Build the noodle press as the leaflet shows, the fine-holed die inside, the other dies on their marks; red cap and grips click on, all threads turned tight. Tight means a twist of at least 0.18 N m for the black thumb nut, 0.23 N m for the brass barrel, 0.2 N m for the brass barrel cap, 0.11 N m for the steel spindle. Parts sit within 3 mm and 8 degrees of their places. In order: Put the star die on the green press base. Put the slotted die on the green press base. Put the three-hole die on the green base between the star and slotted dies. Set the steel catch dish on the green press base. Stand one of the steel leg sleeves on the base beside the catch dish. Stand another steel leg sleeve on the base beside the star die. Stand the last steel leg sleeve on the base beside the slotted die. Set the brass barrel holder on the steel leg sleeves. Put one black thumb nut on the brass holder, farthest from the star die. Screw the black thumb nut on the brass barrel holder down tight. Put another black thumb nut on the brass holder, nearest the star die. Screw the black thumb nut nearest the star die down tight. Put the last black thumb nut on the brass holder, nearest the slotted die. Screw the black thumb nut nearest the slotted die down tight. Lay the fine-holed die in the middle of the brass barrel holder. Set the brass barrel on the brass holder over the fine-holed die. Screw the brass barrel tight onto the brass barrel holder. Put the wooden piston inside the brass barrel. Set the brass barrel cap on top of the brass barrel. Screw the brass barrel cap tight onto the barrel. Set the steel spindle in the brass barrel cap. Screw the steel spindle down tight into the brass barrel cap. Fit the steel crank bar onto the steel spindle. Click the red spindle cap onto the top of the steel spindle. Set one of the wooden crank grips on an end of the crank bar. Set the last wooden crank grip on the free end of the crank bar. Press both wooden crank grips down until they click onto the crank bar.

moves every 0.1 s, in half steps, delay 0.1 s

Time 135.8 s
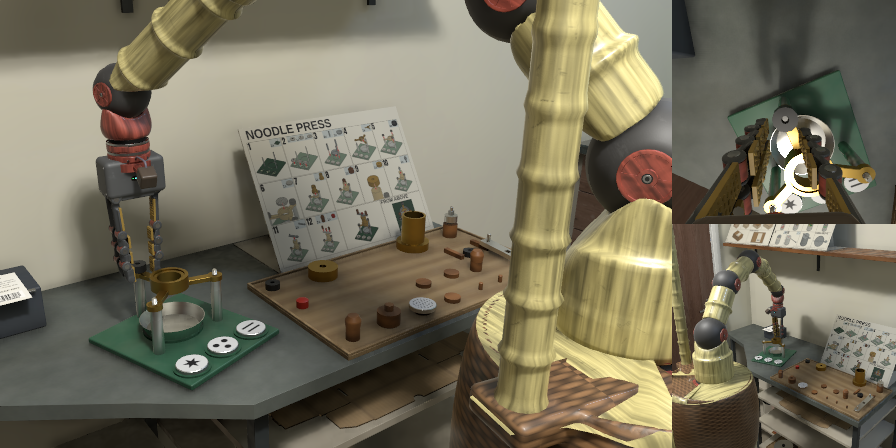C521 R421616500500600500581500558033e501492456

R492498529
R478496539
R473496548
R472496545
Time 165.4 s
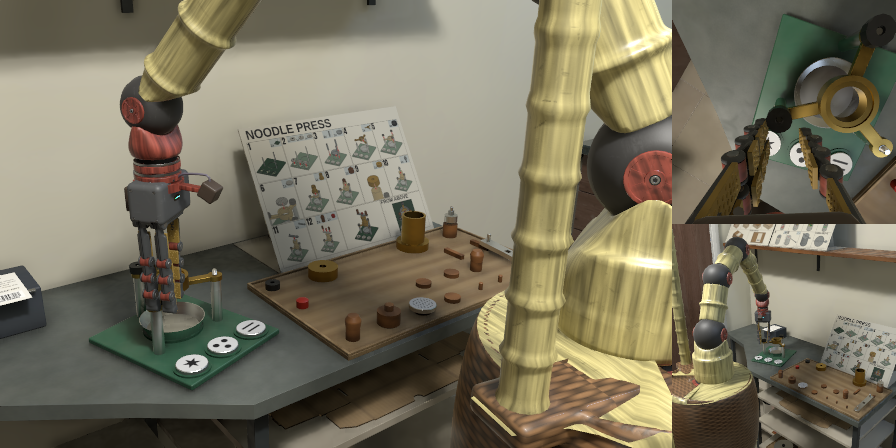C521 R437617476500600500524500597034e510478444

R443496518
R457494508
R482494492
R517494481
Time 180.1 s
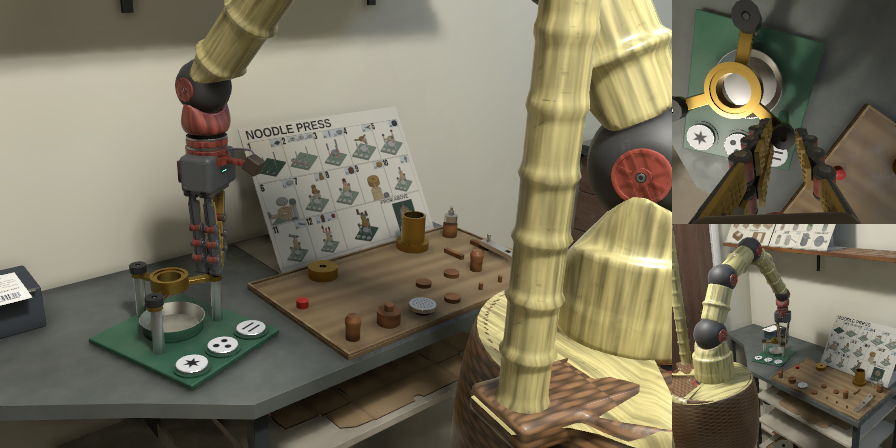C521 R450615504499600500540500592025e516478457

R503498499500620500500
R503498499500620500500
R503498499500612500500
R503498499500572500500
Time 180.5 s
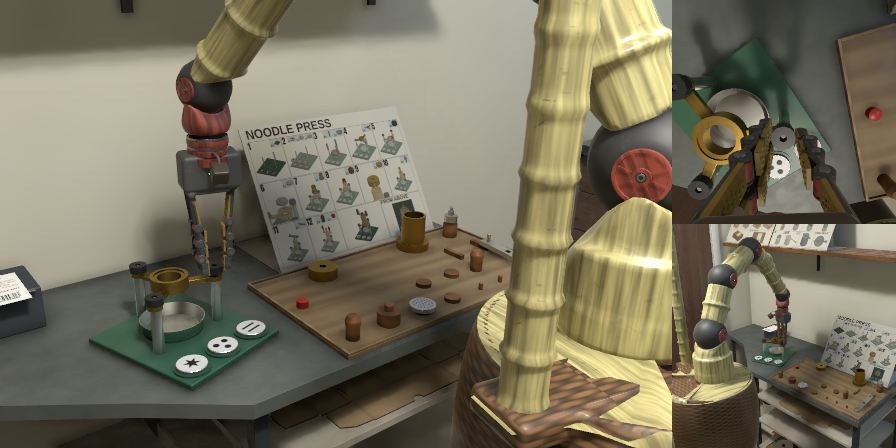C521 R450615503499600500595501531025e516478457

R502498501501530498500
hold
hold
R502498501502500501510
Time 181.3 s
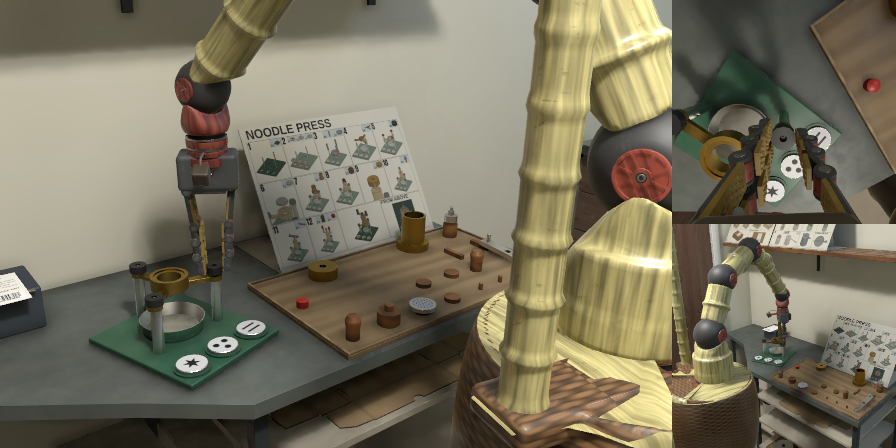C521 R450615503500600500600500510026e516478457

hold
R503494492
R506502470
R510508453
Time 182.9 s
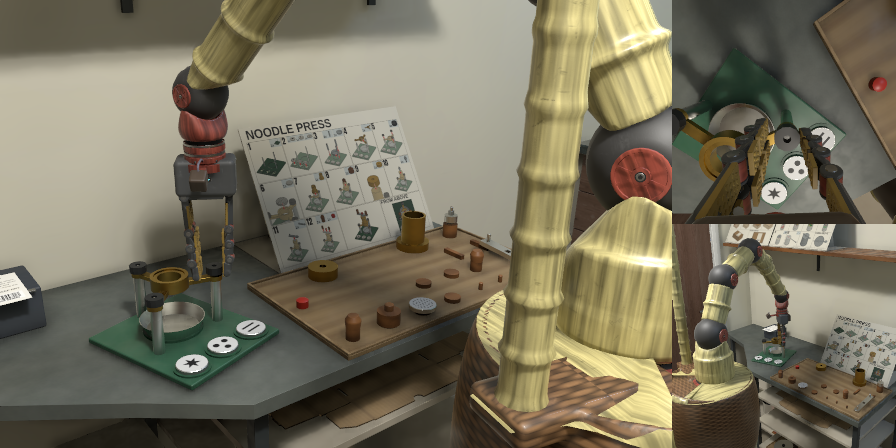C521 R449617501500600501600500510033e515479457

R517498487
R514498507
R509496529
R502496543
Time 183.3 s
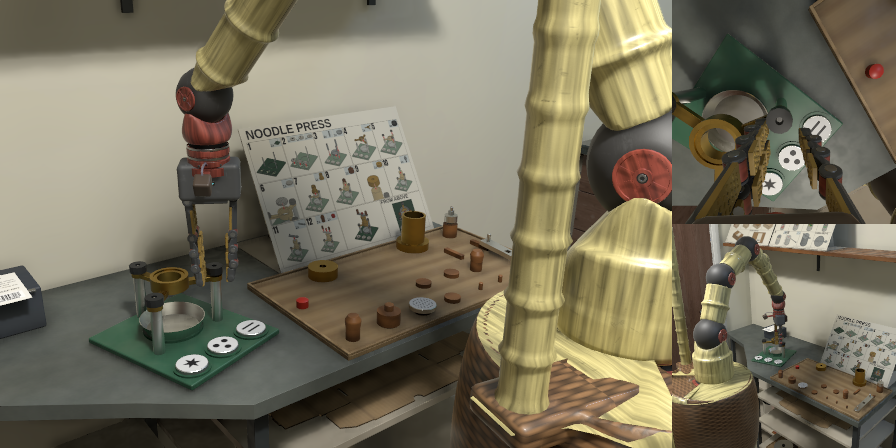C521 R451617498499600500599501510034e517477455

R499496557
R498496554
R491496531
R486496497
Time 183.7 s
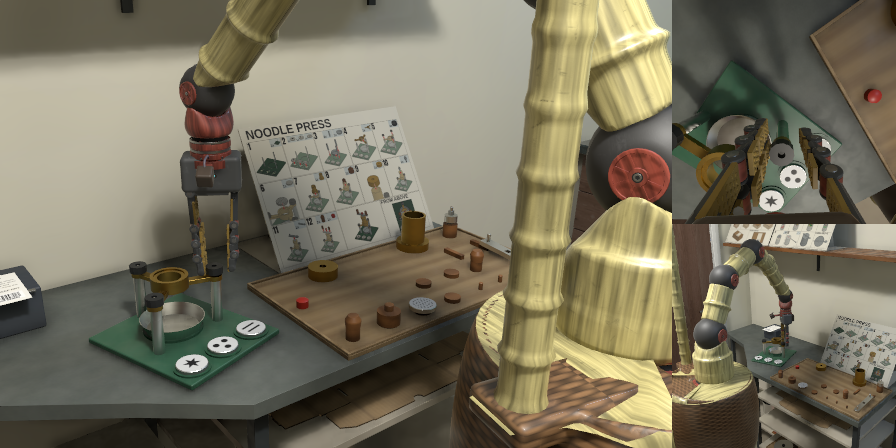C521 R450617509499600500599501510034e516480460

R491496459
R502496433
R513496437
R515496457
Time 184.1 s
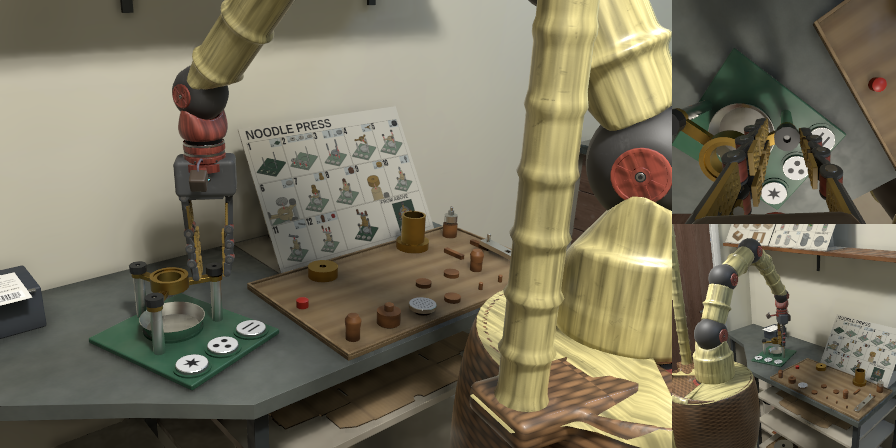C521 R449617501500600500599500510033e515479457

R517498487
R515498505
R509496529
R501496545
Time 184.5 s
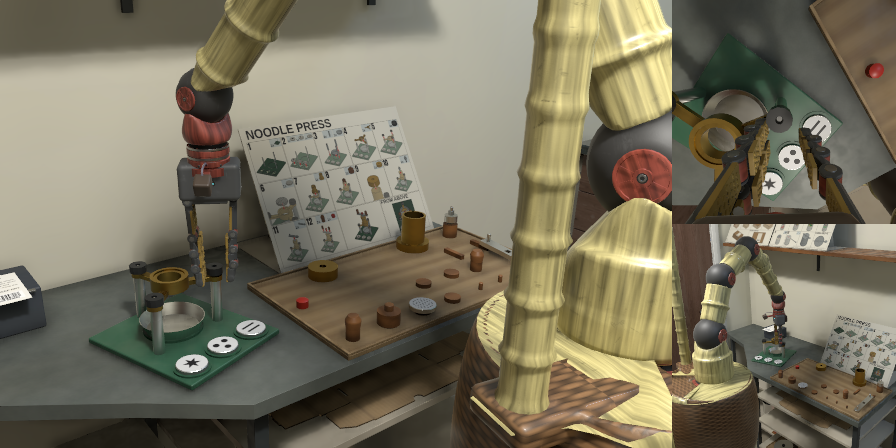C521 R451617498499600500599501510034e517477455

R501496558
R498496554
R491496533
R485496501
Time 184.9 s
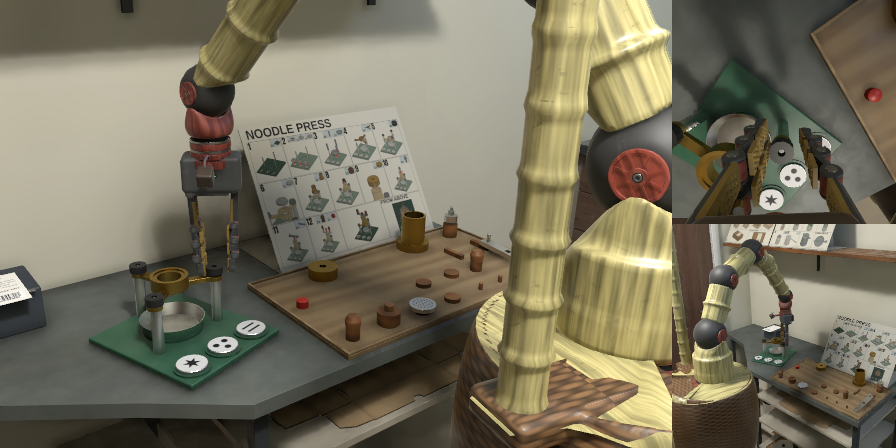C521 R450617508499600500599501510034e516480460

R491496459
R502496433
R514496435
R516496455
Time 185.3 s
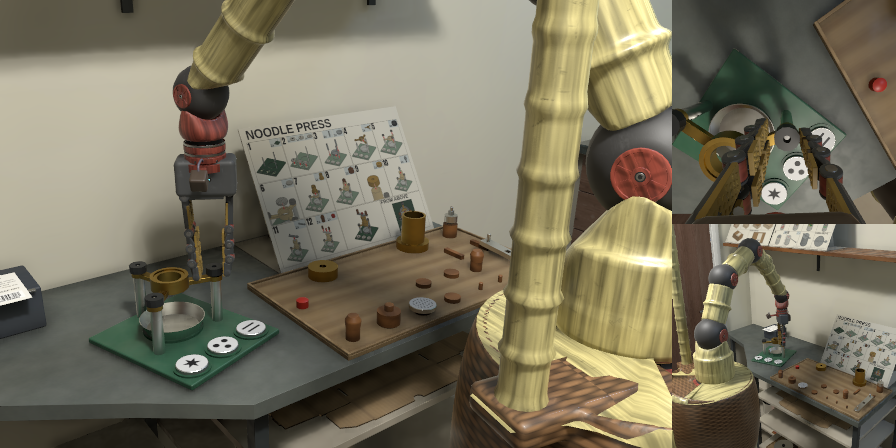C521 R449617501500600501599500510033e515479457

R517498487
R514498507
R509496530
R501496545
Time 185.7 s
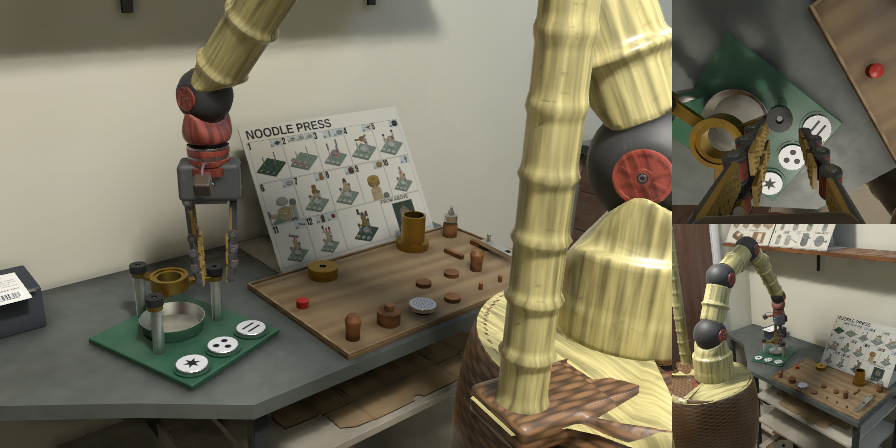C521 R451617498499600500599501510034e517477455

R501496558
R498496554
R491496531
R486496497
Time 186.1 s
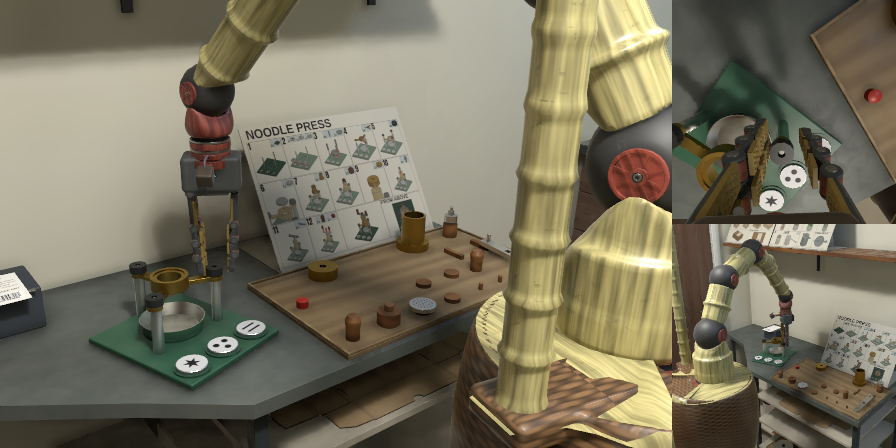C521 R450617509499600500599501510034e516480460

R491496459
R502496433
R513496437
R515496457
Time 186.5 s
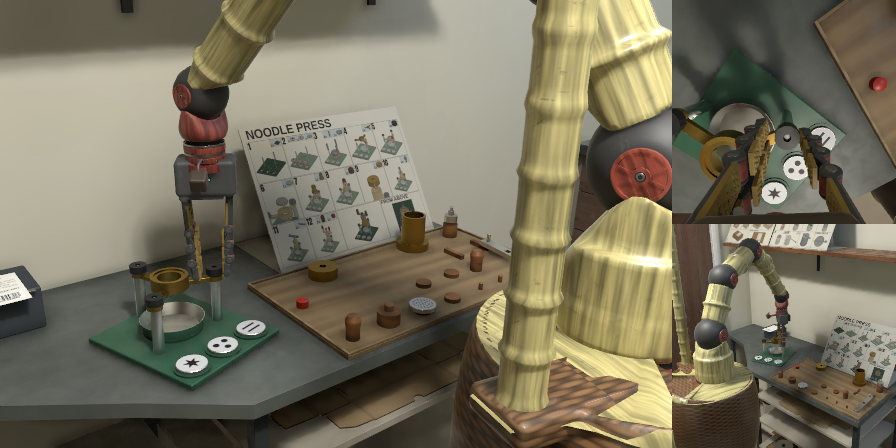C521 R449617500499600501599500510033e515479457

R517498487
R514498507
R509496530
R503496546
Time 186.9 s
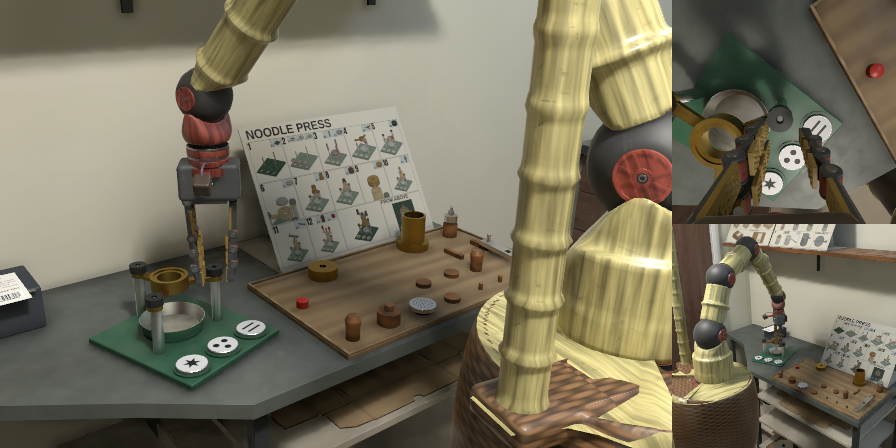C521 R451617498499600501599501510034e517477455

R501496558
R498496554
R490496528
R486496497
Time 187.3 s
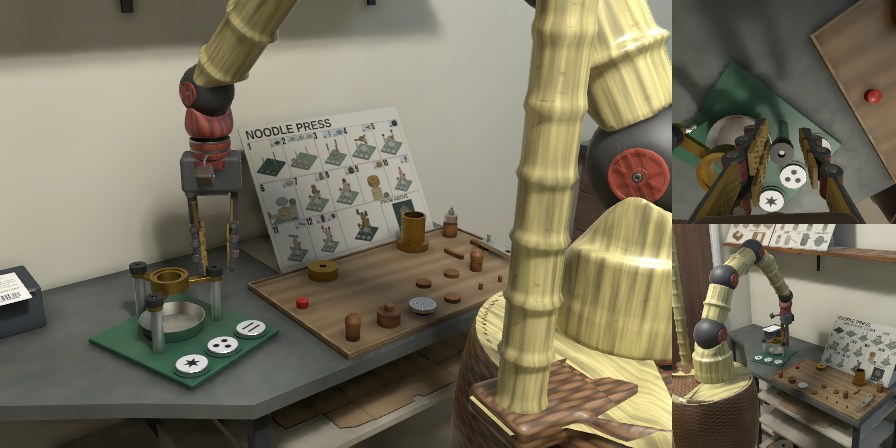C521 R450617509500600500599500510034e516480460

R491496459
R503496436
R513496437
R515496457
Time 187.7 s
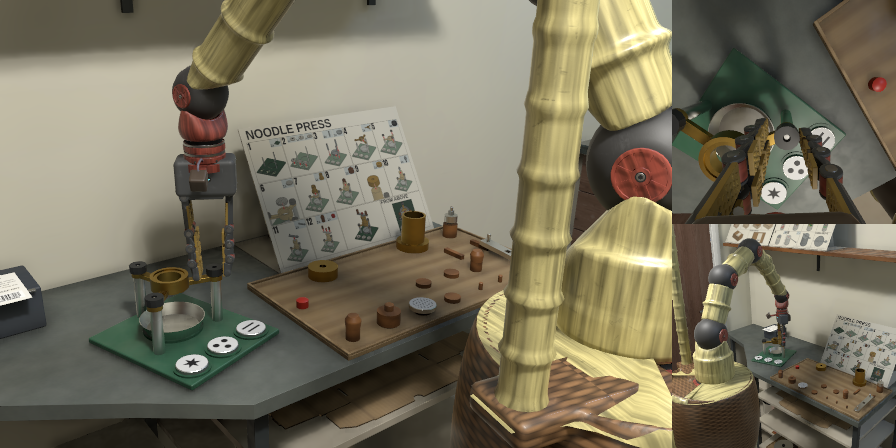C521 R449617501500600500599500510033e515479457

R516498484
R514498507
R509496530
R501496545
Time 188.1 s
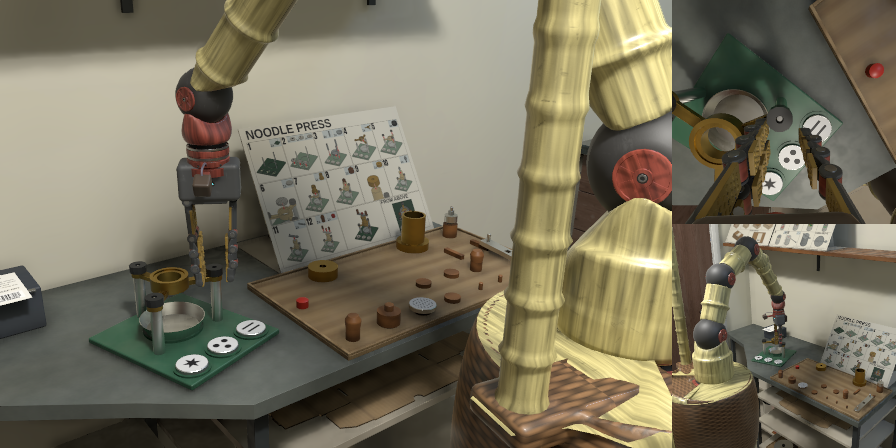C521 R451617498499600500599501510034e517477455

R501496558
R498496554
R492496529
R486496497
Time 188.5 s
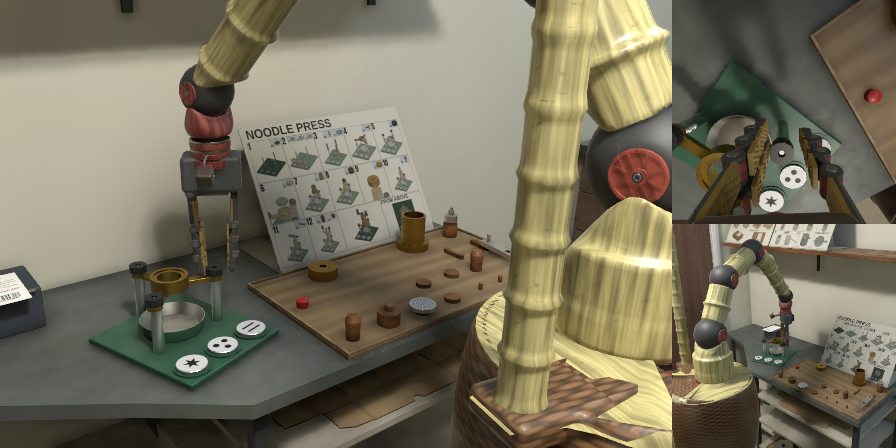C521 R450617509500600500599500510034e516480460

R490496456
R501496435
R513496437
R515496457
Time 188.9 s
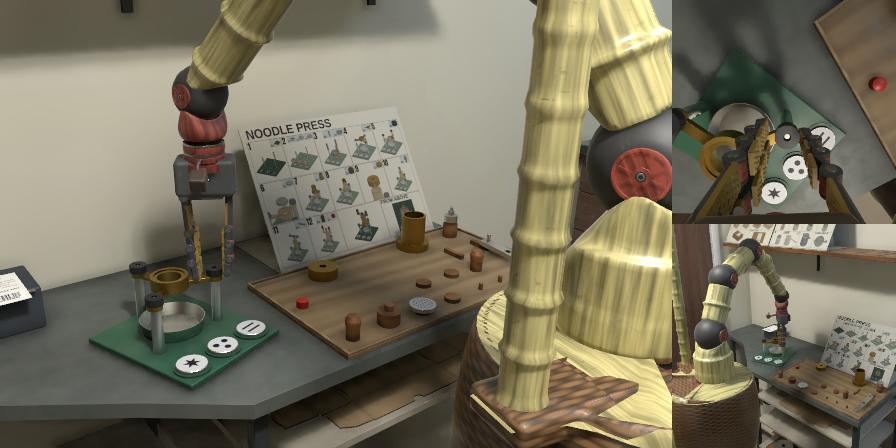C521 R449617501500600501599500510034e515479457

R513498481
hold
hold
hold
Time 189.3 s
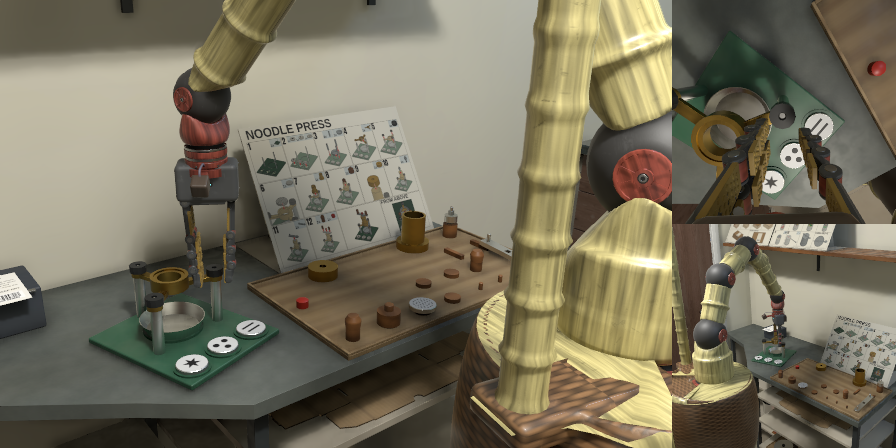C521 R451617497500600501599500510033e516477454

R508496503
R510496508
R507496528
R503496546
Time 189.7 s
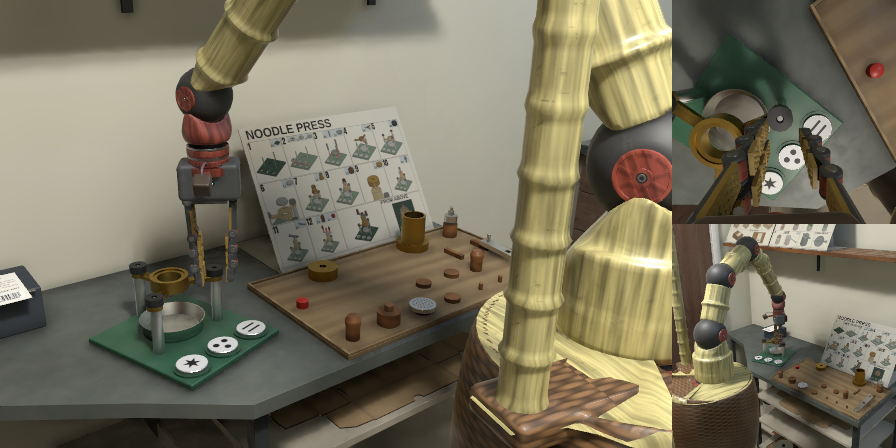C521 R451617498499600500599501510034e517477454

R501496559
R498496554
R492496529
R486496497
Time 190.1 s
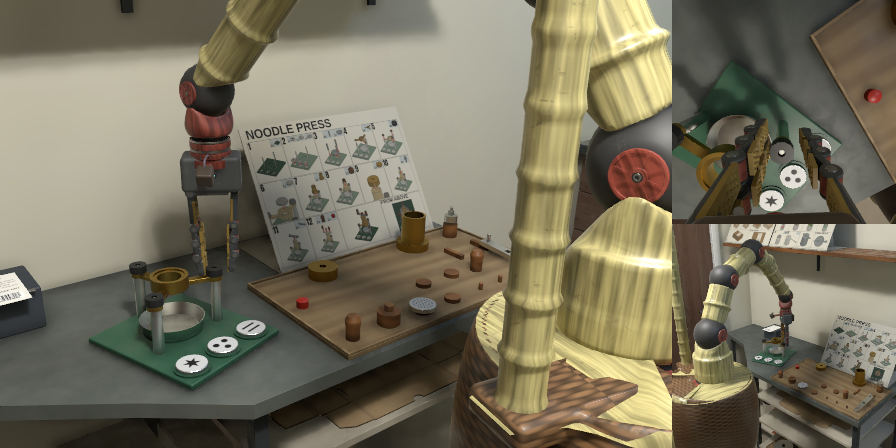C521 R450617509499600500599501510034e516480460

R491496459
R501496437
R512496447
R513496475
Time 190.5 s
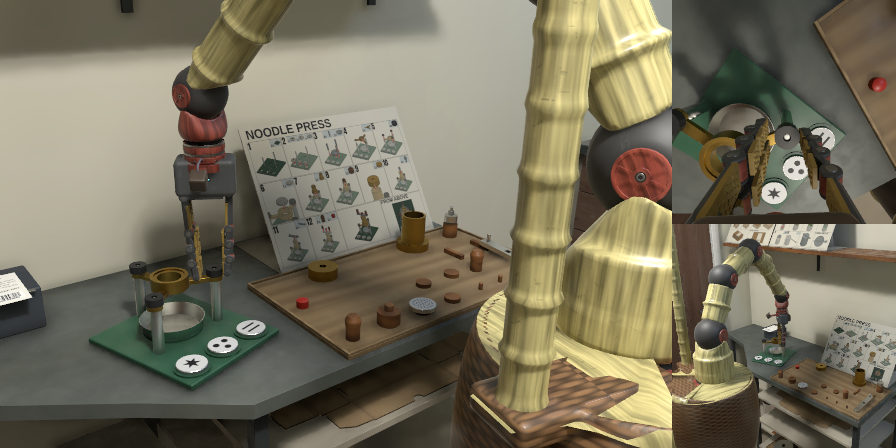C521 R449617501500600500599500510034e515479457

R509498511
R504498531
R502498526
hold
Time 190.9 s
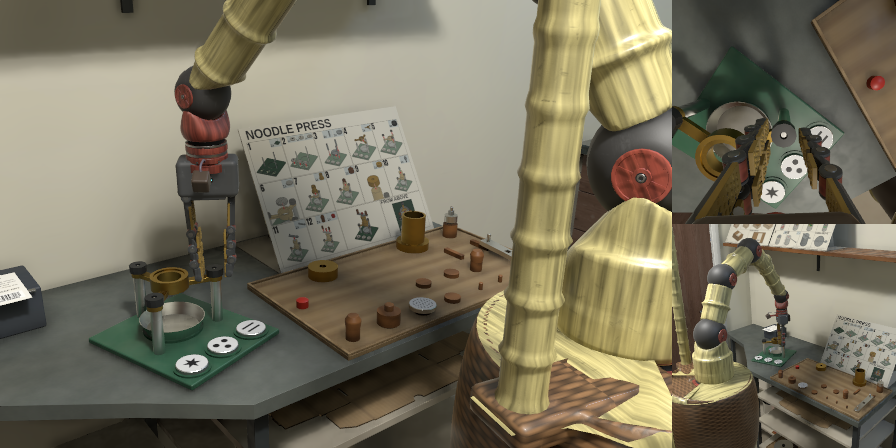C521 R450617503500600500600500510033e516479457

R503496497
hold
R503496499500500500467
hold
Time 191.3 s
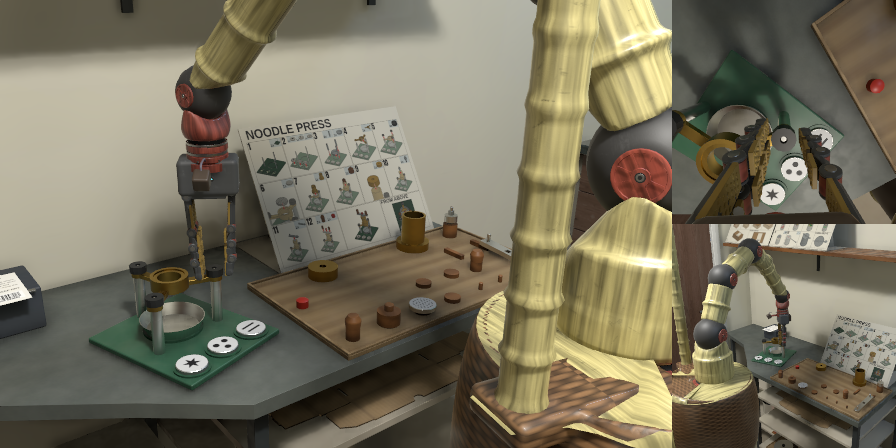C521 R450617503500600500599500510033e516479457

hold
hold
hold
hold
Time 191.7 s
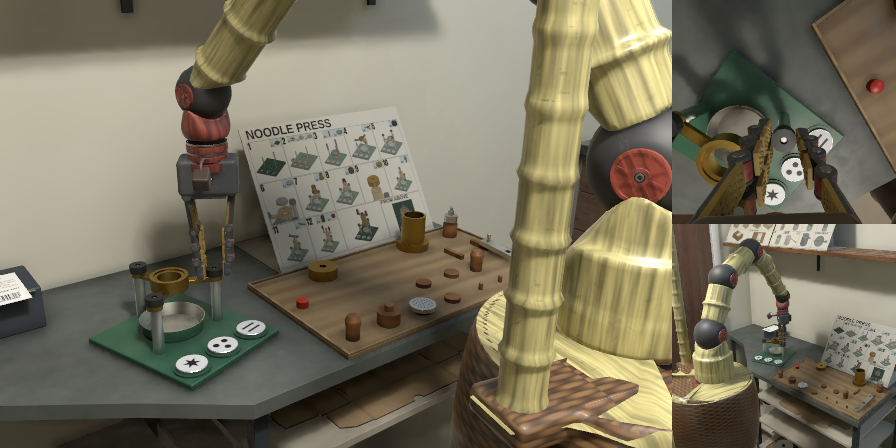C521 R450617504500600500600500510027e516479458

hold
hold
R503496499500508500500
R503496499500548500500
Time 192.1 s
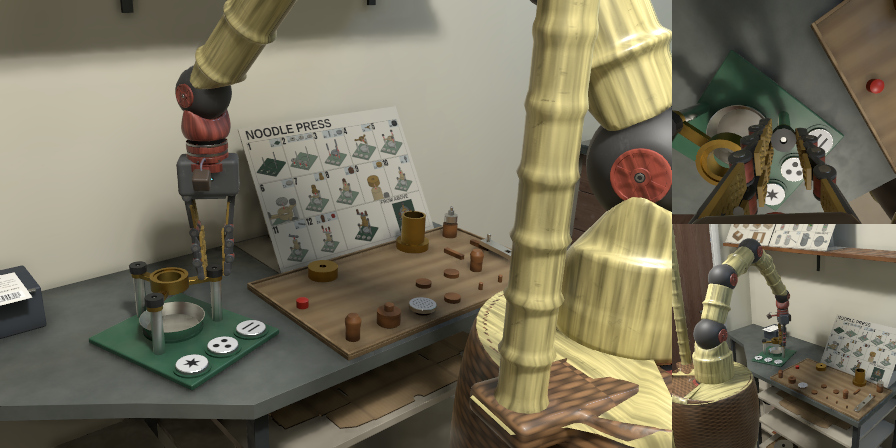C521 R450617504500600500600500510025e516479458

R503496499500594500500
R503496499500618500500
R503496499500622500500
R502496501500624500500
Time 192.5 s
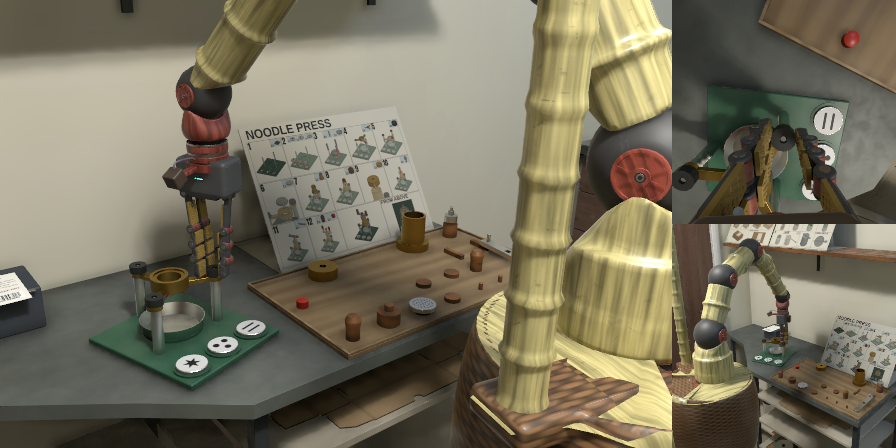C521 R450617503499600500586500448025e516479458

R504496501500624500500
R504496501500626500500
R504496499501618498500
R500496500501578498500
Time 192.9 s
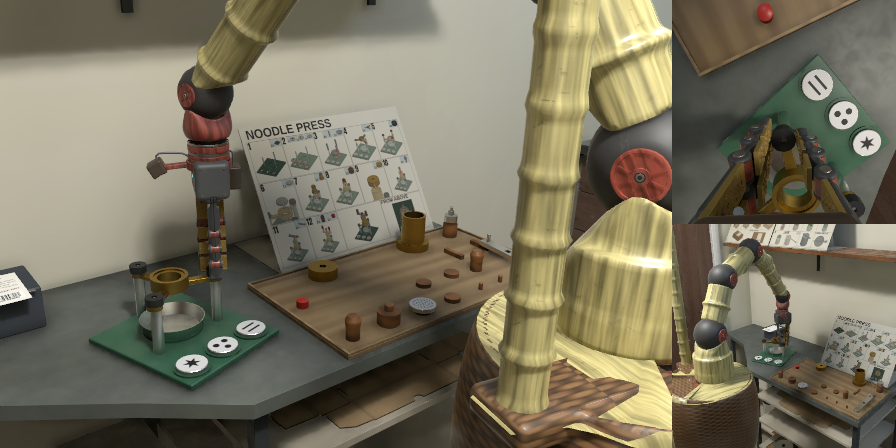C521 R450617503499600500516500401026e516479458

hold
R504496499502508501500
hold
hold
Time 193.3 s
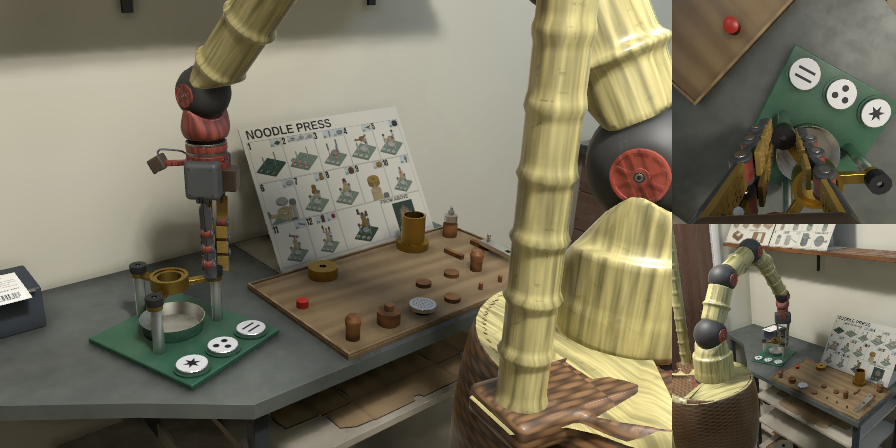C521 R449617503499600500493500400025e516479458

R504496499500538500500
R504496499500568500500
R504496499500558500500
hold
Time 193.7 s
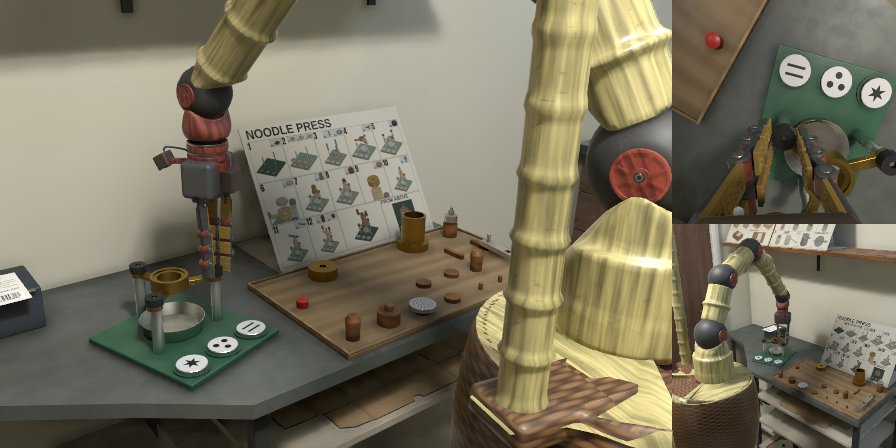C521 R450617503499600500465500406026e516479458

hold
hold
R502496501500502500513
hold
hold
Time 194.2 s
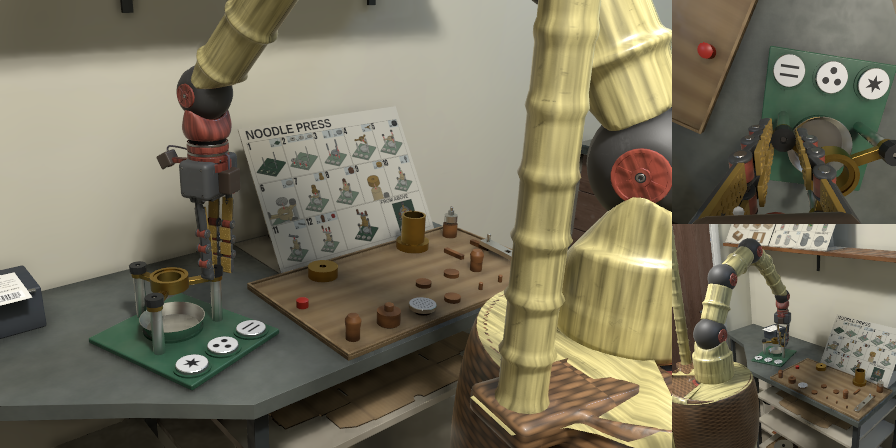C521 R450617503499600500460500408025e516479458

hold
hold
hold
hold
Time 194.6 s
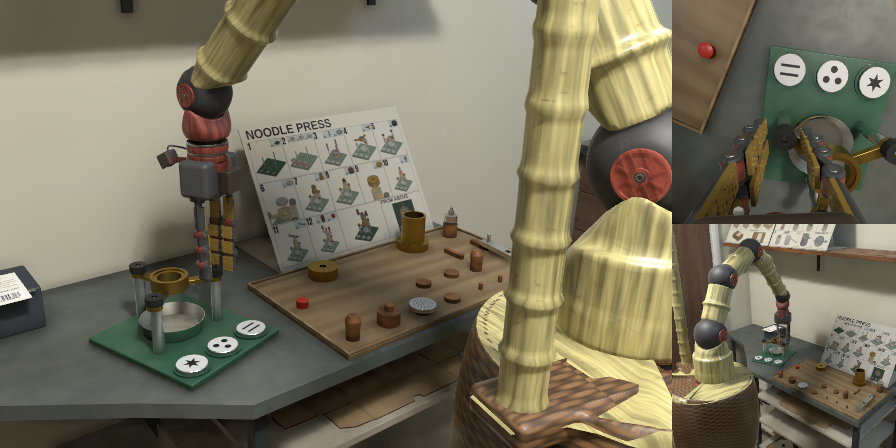C521 R450617504499600500460500408038e516479458

hold
R503496499500474500500
R503496499500428500500
R503496499500394500500
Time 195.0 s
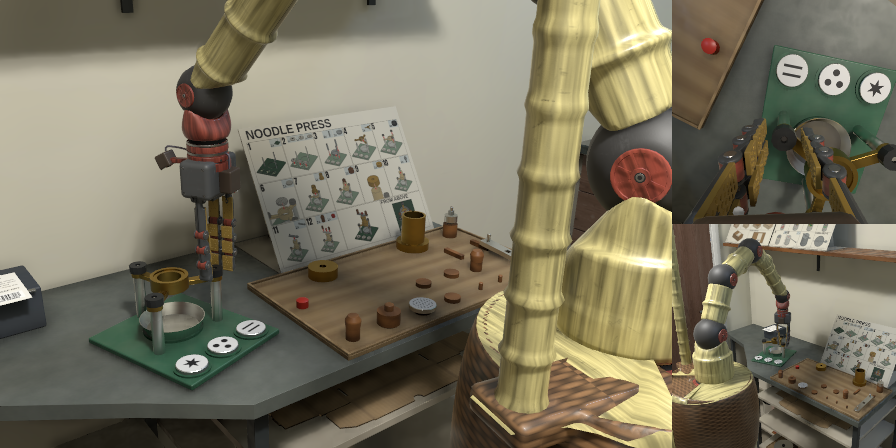C521 R450617503499600500471500404038e516479458

R503496499500382500500
R503496499500380500500
R503496499500380500500
R504496499500406500500
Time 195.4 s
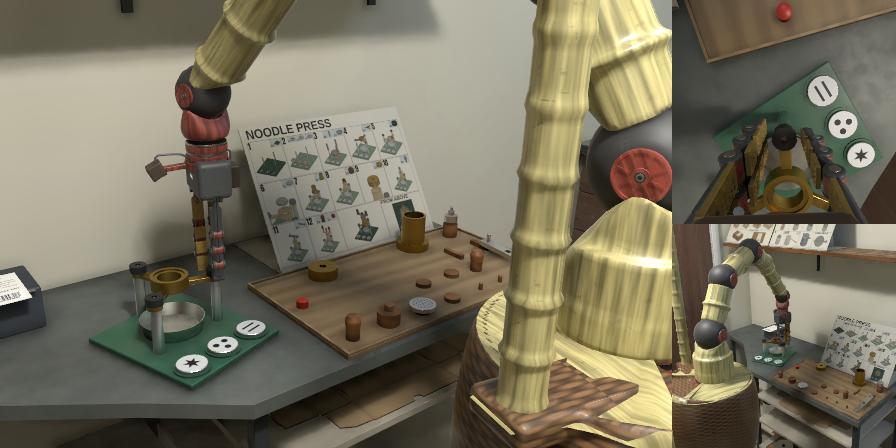C521 R450617503500600500552500414038e516479458

R504496499500452500500
R503496499499486502500
hold
hold
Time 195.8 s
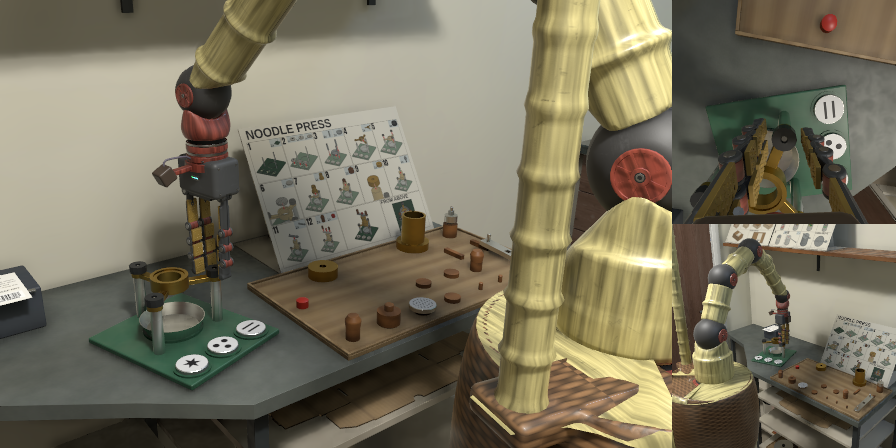C521 R450617503499600500576501435038e516479457

hold
R503496499500500500462
hold
hold
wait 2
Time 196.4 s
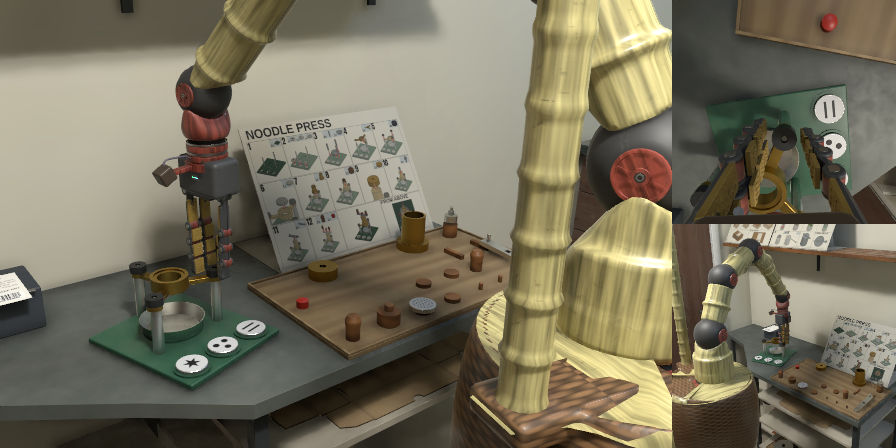C521 R450617503499600500576501435035e516479458

hold
R502496501
hold
hold
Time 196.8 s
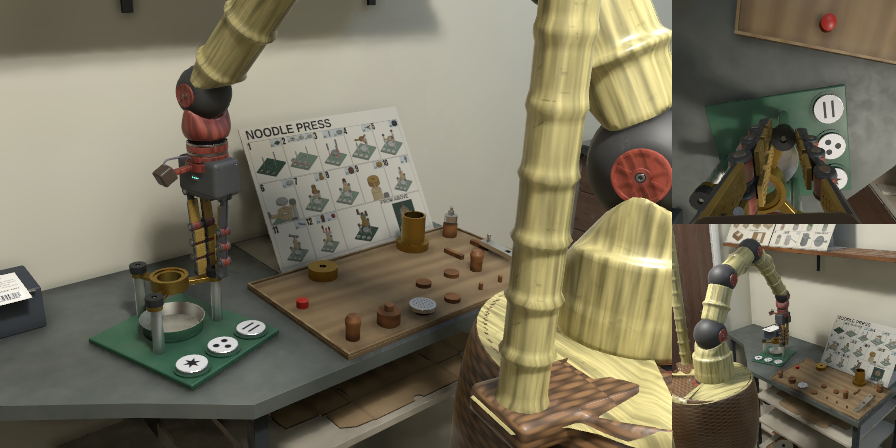C521 R450617503499600500576500435025e516479458

hold
R502496501500526500500
R502496501500574500500
R502496501502610501500
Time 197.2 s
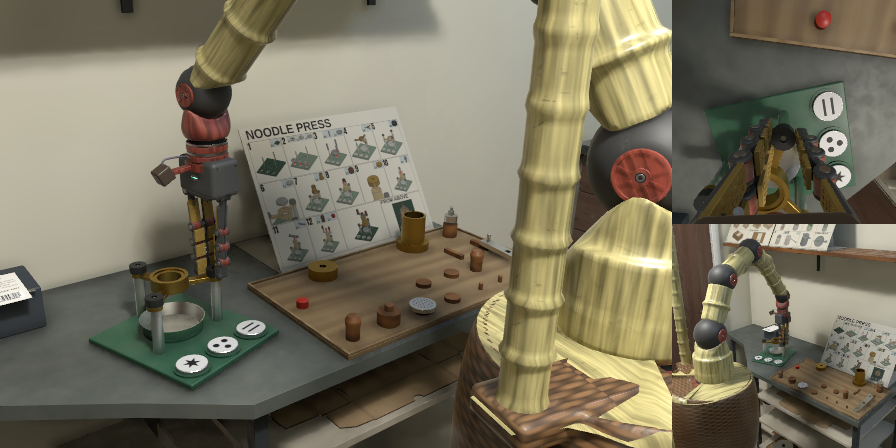C521 R450617503499600500568500427025e516479458

R504496501502624501500
R503496499500600500500
R502496501500554500500
hold
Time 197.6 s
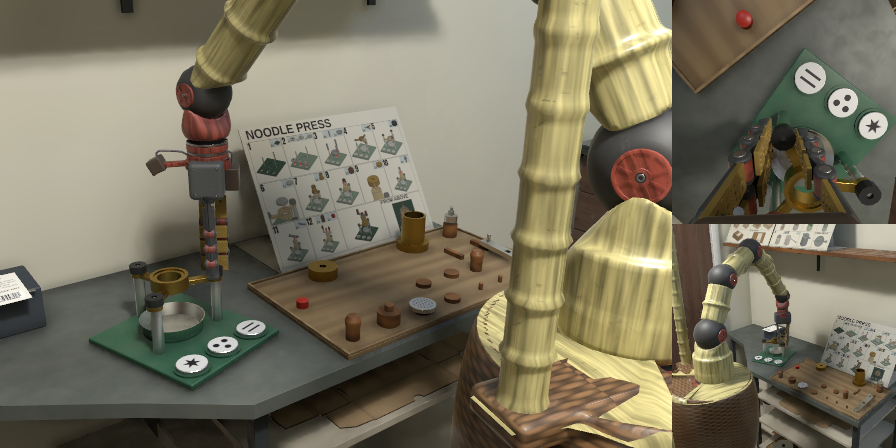C521 R450617503499600500502500400026e516479458

hold
hold
R504496499500532500500
R504496499500560500500
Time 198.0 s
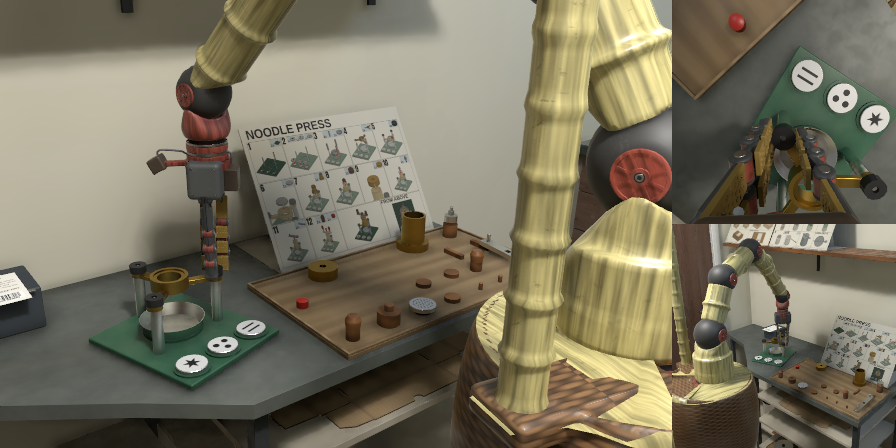C521 R450617503499600500498500400025e516479458

R504496499500550500500
R504496499500524500500
hold
hold
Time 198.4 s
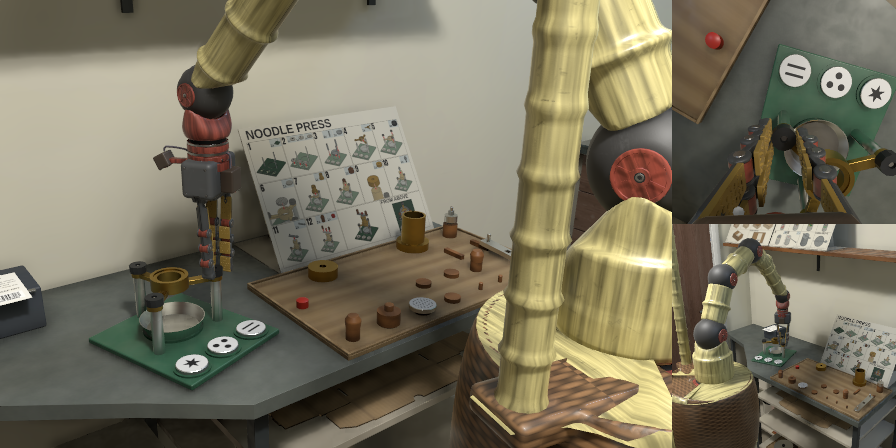C521 R450617503499600500470499405026e516479458

R502496501500500500540
hold
hold
hold
hold
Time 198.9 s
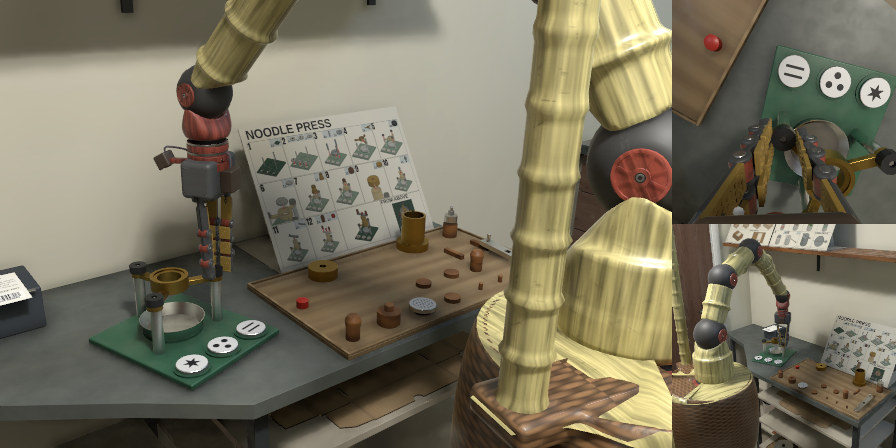C521 R450617503499600500470499405027e516479458

hold
R503496497
hold
hold
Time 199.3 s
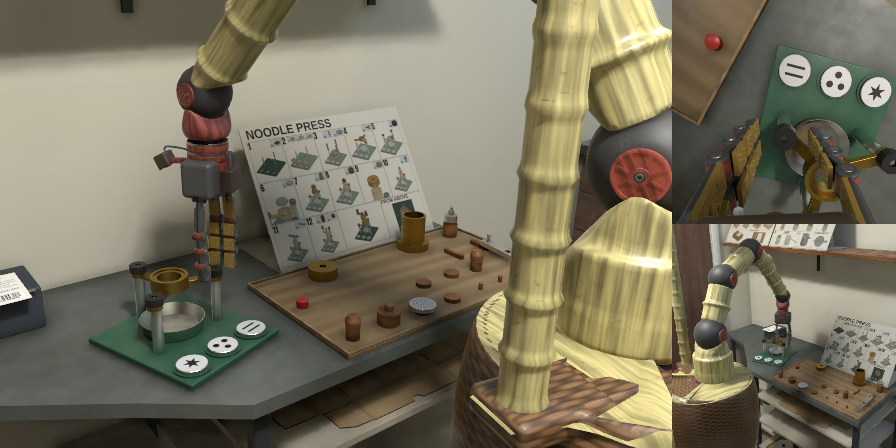C521 R450617504499600500470499405059e516479458

hold
R507496498
R535496491
R569496484502498501500
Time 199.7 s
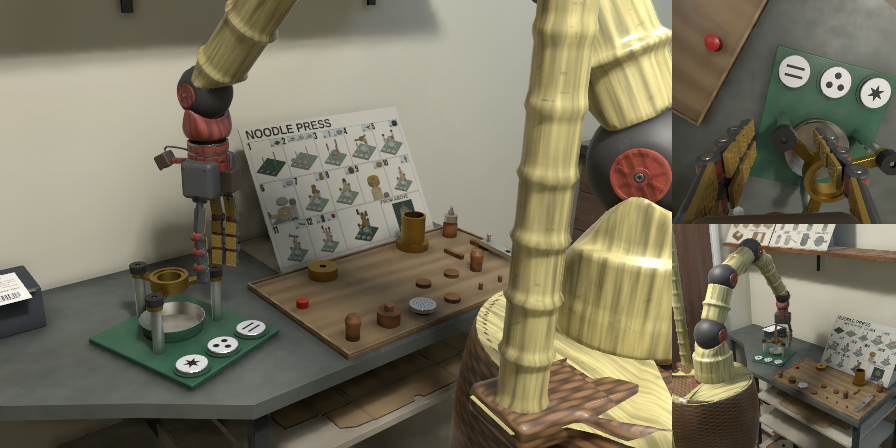C521 R450617503499600500470499405066e516479458

R607496478
R631494477500496500500
R646498483
R647500492499496497500
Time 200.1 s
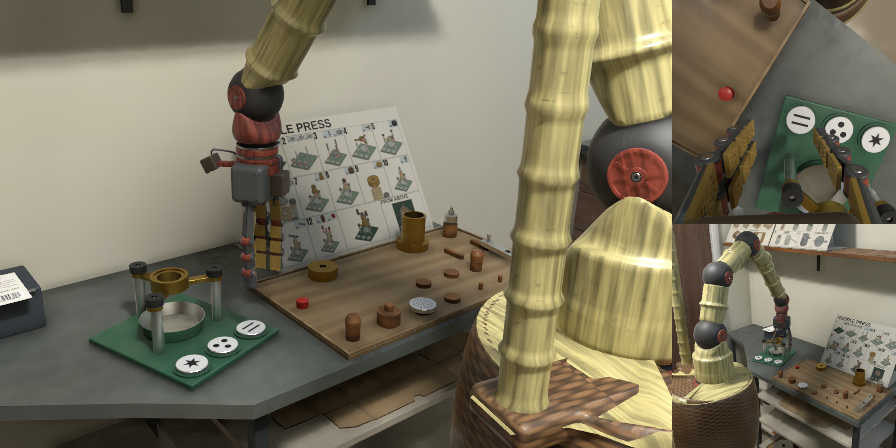C521 R473617499498600500472500404066e527471455

R647500504
R642500517501496498500
R641502532501496498500
R638504541
